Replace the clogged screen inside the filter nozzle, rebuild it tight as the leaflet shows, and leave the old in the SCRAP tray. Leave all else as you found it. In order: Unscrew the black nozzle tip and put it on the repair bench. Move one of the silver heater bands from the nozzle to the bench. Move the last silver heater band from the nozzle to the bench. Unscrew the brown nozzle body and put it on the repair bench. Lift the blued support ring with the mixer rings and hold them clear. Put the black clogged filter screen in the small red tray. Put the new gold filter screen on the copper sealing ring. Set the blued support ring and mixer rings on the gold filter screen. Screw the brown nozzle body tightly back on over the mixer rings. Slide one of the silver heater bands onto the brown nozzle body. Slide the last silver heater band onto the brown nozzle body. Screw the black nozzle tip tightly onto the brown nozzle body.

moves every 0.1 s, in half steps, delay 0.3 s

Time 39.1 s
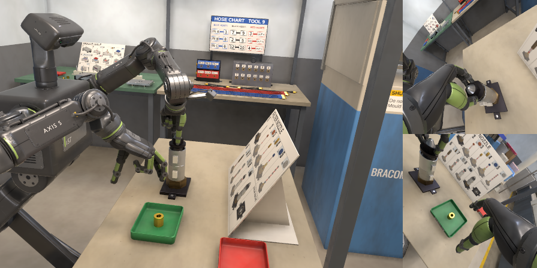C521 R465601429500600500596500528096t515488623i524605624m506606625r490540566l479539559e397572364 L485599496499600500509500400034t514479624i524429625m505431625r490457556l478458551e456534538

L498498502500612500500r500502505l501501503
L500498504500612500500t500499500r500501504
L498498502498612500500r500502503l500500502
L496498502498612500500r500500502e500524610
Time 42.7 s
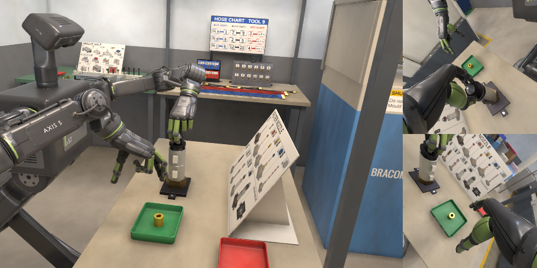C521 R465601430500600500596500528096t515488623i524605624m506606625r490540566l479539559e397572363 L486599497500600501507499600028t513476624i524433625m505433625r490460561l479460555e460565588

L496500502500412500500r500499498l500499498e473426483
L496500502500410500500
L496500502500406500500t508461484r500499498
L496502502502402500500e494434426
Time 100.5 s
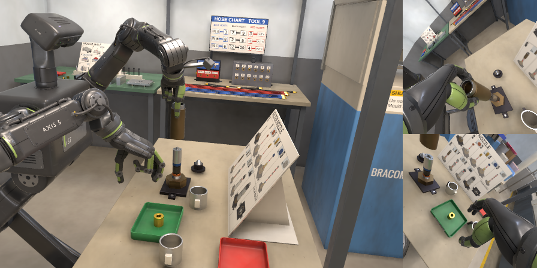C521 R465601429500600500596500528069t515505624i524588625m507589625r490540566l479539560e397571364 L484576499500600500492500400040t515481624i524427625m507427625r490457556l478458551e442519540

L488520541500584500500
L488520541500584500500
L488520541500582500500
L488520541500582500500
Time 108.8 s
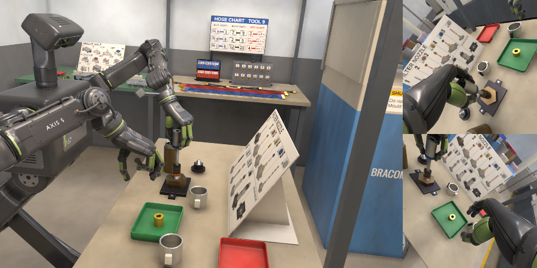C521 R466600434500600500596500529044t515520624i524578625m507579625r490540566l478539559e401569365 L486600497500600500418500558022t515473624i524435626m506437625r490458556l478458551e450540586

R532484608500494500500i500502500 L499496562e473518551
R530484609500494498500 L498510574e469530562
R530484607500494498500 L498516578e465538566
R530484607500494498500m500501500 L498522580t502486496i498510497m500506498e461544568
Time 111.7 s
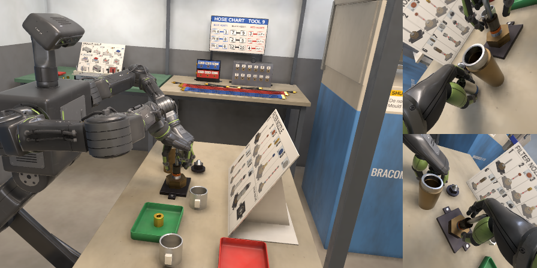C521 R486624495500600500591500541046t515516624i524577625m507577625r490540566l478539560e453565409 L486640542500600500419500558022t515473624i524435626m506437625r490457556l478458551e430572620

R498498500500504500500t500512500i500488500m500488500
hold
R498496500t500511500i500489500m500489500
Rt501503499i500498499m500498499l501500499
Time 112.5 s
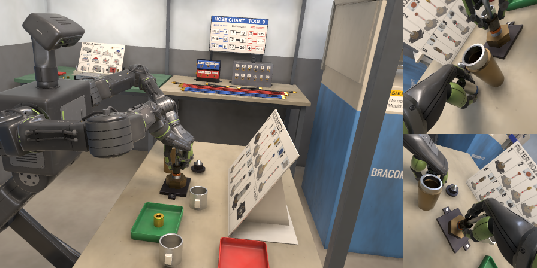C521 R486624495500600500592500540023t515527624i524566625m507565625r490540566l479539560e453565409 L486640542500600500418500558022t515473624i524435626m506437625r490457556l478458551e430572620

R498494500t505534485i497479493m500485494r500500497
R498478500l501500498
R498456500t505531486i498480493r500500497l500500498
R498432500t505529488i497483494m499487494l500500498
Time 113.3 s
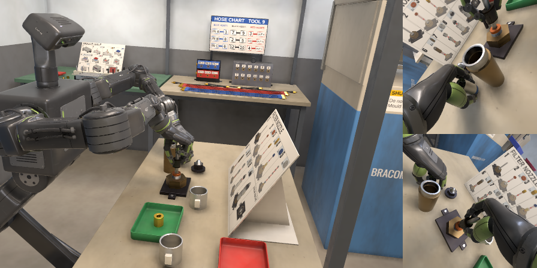C521 R486614495500600500591500541018t514530623i524564625m506563624r490540559l479540554e451559409 L486640542500600500418500558022t515473624i524435626m506437625r490457556l478458551e430572620

R507422480t504518494m500493497l500501499e482468491
R520454455t504520494m500492497r500501499e482494471
R533488432r499501499l500501499e482514455
R540518418t503521493i498487496r499502499e481532445
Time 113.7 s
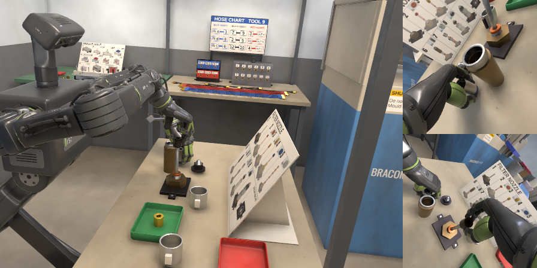C521 R487596495500600500591500541019t514530623i524565625m506563624r490541557l478541552e447551408 L486640542500600500418500558022t515473624i524435626m506437625r490457556l478458551e430572620

R545532412e479540443
R547536409e475540443
R545536410e473538447
R545534410e474536453
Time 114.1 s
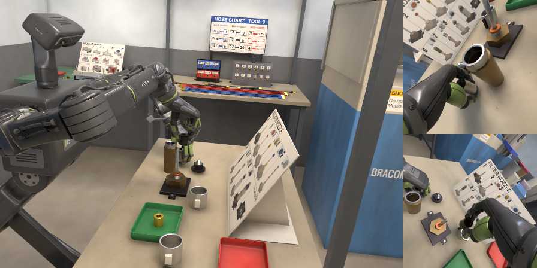C521 R494595480500600500591500541019t515530624i524565625m506563624r490543556l478542551e443556397 L486640542500600500419500558022t515473624i524435626m506437625r490457556l478458551e430572620

R545536410e476536461
R547536409e476534465
R547536409e481530473
R547534409
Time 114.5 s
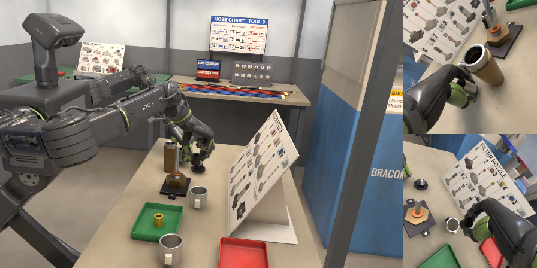C521 R505603461500600500591500541019t515530624i524565625m506563624r490543556l478542551e438564387 L486640542500600500418500558022t515473624i524435626m506437625r490457556l478458551e429572620

R545536410
R547534409502500498500
R547534409t503520493m499493497
R547534409
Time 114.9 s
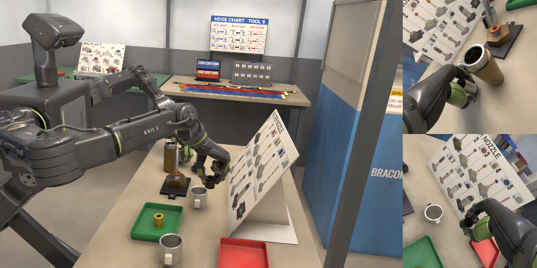C521 R515612441499600499591501541019t515530624i524565625m506563624r490543556l478542551e434571382 L486640542500600500418500558022t515473624i524435626m506437625r490457556l478458551e429572620

R547536409
R546534414e513520511
R542532418e519516517
R533524434
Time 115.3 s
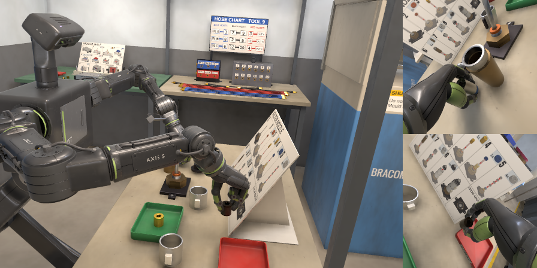C521 R525620421500600500591500541019t515530624i524565625m506563624r490543556l478542551e435577382 L486640542500600500418500558022t515473624i524435626m506437625r490457556l478458551e429572620

R522516457
R511506479
R502500494
hold
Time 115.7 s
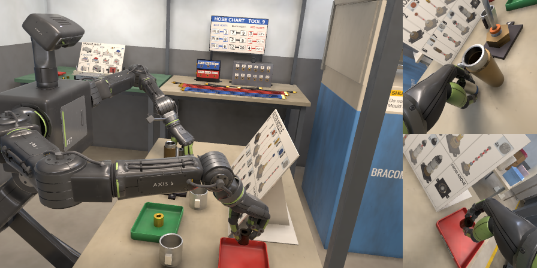C521 R534627405500600500591500541019t515530624i524565625m506562624r490543556l478542551e438580385 L486640542500600500418500558022t515473624i524435626m506437625r490457556l478458551e429572620

hold
hold
hold
R498496502t503520493i497486495
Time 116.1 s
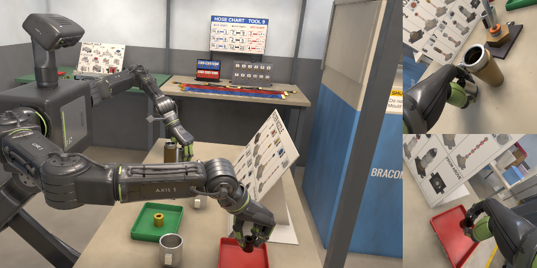C521 R535628404500600500591500541019t515530624i524565625m506562624r490543556l478542551e439581386 L486640542500600500419500558022t515473624i524435626m506437625r490457556l478458551e429572620

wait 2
Rt503521493m501493498
Rt503522492i498485495
R498500500
R498512500
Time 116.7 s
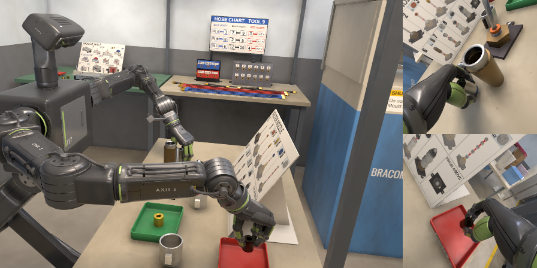C521 R535627404500600500591500541019t515530624i524565625m505562624r490543556l478542551e439581386 L486640542500600500418500558022t515473624i524435626m506437625r490457556l478458551e429572620

R496524498t503521493
R496534498
R496538498t503519493i497486495m499494497
R496534500
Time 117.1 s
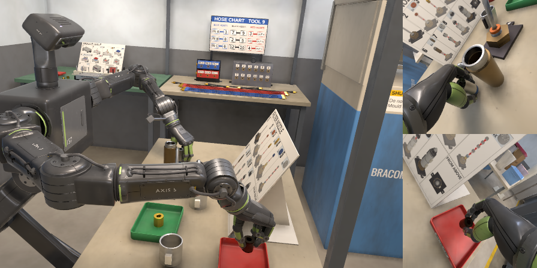C521 R535630404500600500591500541019t515530623i524565625m507563625r490543556l478542551e439582386 L486640542500600500418500558022t515473624i524435626m506437625r490457556l478458551e429572620

R498524500
R498512500
Rt503523492i498485495m500493497
Rt503524492i498484495m500492497
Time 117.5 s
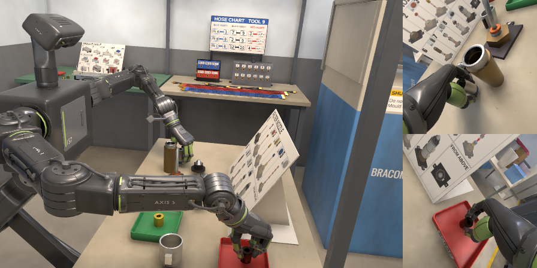C521 R534637404500600500591500541019t515530623i523565625m506562624r490543556l478542551e438586386 L486640542500600500419500558022t515473624i524435626m506437625r490457556l478458551e429572620

Rt503524491
hold
R498500500t503523492m500493497
R498502500t503521493i498485495
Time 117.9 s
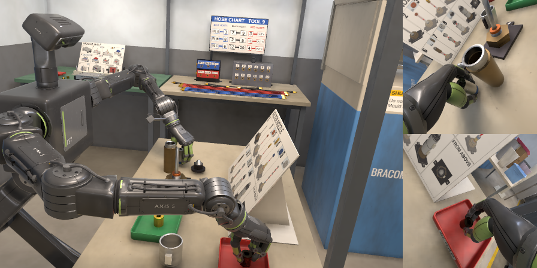C521 R534639404500600500591500541019t514530623i524565625m506562624r490543556l478542551e438586386 L486640542500600500419500558022t515473624i524435626m506437625r490457556l478458551e429572620

hold
Rt503520493m501494498
hold
Ri497486495
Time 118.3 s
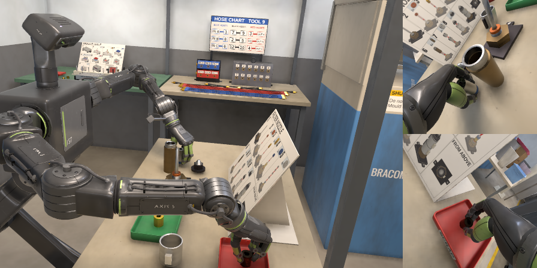C521 R534639404500600500591500541019t514530623i524565625m506562624r490543556l478542551e438586386 L486640542500600500418500558022t515473624i524435626m506437625r490457556l478458551e429572620

Rt502515496i498489497m500496499
Rt501505499i499496499m500498499
Rt500499500i500501500m500501500
R498500500t500497500i500503500m500503500
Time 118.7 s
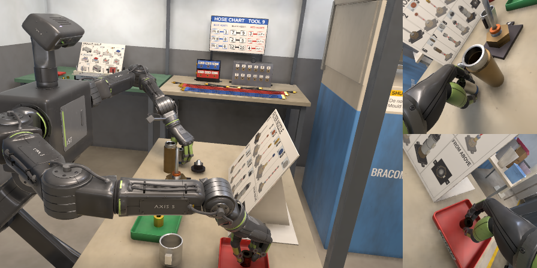C521 R534639404500600500591500541019t514530623i524565625m507563624r490543556l478542551e438586386 L486640542500600500418500558022t515473624i524435626m506437625r490457556l478458551e429572620

Rt500496500i500505500m500505500
Rt500491500i500509500m500510500r500498504l500498504
Rt501493500i500506500r500499504l500499503
Rm500505501r500498507l501498506
Rr500500504l501500503
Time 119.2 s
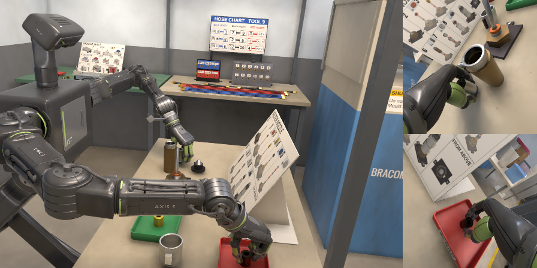C521 R534639404500600500591500541027t514526624i524569625m506567624r490543556l478542551e439586386 L486640542500600500419500558022t515473624i524435626m506437625r490457556l478458551e429572620

R498496498500498500500t500500501r500500504l500500503
Rr500500502l500500502
R496496500r500500502
R496492502
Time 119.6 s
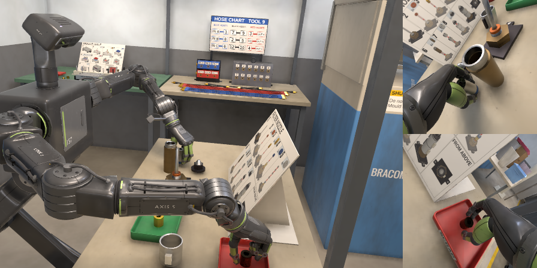C521 R534639404500600500591500541039t515520624i524574625m507573625r490541563l478540557e439586386 L486640542500600500419500558022t515473624i524435626m506437625r490457556l478458551e429572620

R498476500r500499501l501500501
R496456500r500499501
R486436507e493468490
R473428515r500500501e479462481
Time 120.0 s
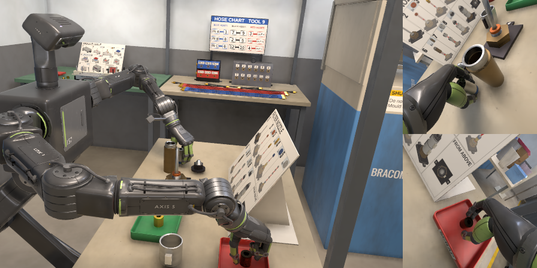C521 R534638404500600500591500542039t515520625i524574625m507573625r490541565l478540558e439585386 L486640542500600500418500558022t515473624i524435626m506437625r490457556l478458551e429572620

R446448533l500499501e464470466
R420478548e446482455
R407498555
R403506559 Li498511496
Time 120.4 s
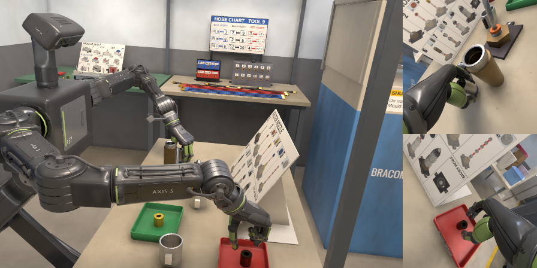C521 R531625406500600500591500542039t515520625i524574625m507573625r490540566l479540559e434579381 L486640542500600500419500558022t515473624i524435626m506437625r490457556l478458551e429572620

R403510561
R403510561
R403510561 Lt502484496i498511497
R401510561 Lt502482495i498512497m500506498
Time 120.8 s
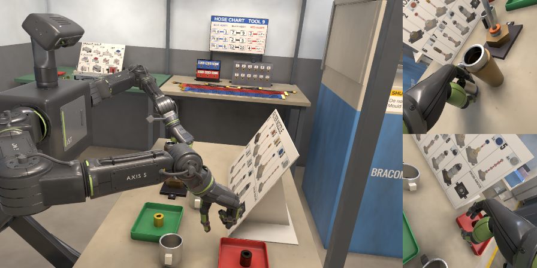C521 R511625418501600500591500542039t515520625i524574625m507573625r490540566l478539560e421578372 L486640542500600500418500558022t514473624i524435625m506437625r490457556l478458551e429572620

R403510559500500502500e471496487
R409510557
R428506544 Lt502484496
R452504531 Lt502485496i498511496m500505498
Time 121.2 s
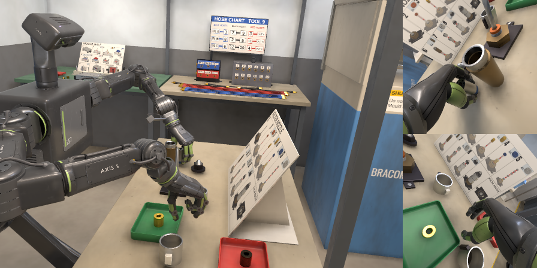C521 R491627431501600500591499542039t515520625i524574625m507573625r490540566l478539560e413578368 L486640542500600500419500558022t514473624i524435625m506437625r490457556l478458551e430572620

R475502515 Lt502486496m500504498
Lt502487497i498510497
hold
Lt502484496
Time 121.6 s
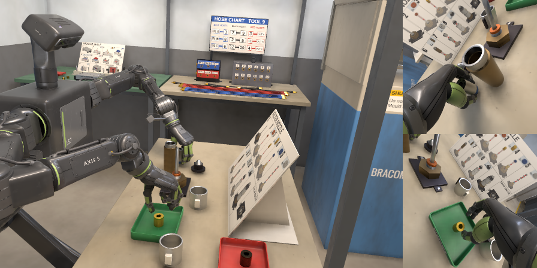C521 R478629440500600500591500542039t515520625i524574625m507573625r490540566l478539560e411578367 L486640542500600500418500558022t514473624i524436625m506437625r490457556l478458551e430572620

R498500500t500496500i500503500m500504500
R496516498
R496532494
R496538496
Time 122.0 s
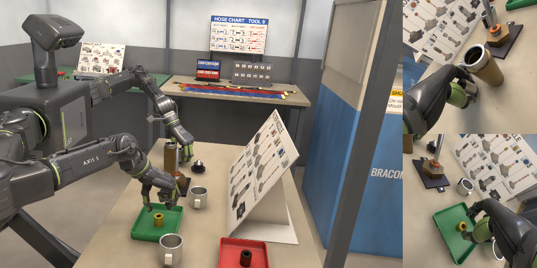C521 R478629440500600500591500542039t515520625i524574625m507573625r490540566l478539560e411578367 L486640542500600500418500558022t514473624i523435625m506437625r490457556l478458551e430573620

R498536498
R498520500 Lt502486497
hold
R498498500
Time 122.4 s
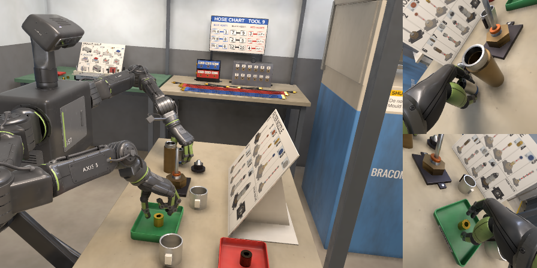C521 R477636440500600500591500542046t515516625i524577625m507577625r490540566l478539560e411581367 L486640542500600500419500558022t514473624i523435626m506437625r490457556l478458551e430573620

hold
Rt500508500i500494500m500494500 Lt502488497i499509497m500503499
R498498500500504500500t500514500i500488500m500488500
Rt500513500i500488500m500488500 Lt502489497
